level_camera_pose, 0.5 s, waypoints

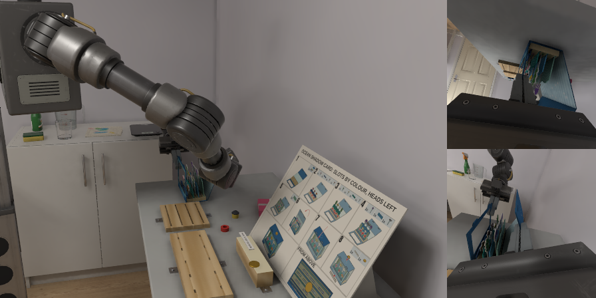R -25 454 1331, -19 15 97, 83 -50 24, 1. L -156 519 1447, 22 57 -79, 96 0 27, 1. Base. Camera 602, 0 30 95, 100 -1 0
R494614583481515597583450524001 L461630612522557421596500527001 B500500500

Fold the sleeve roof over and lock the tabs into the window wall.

R489615581485512598565426519000 L461630612523557421596500527000
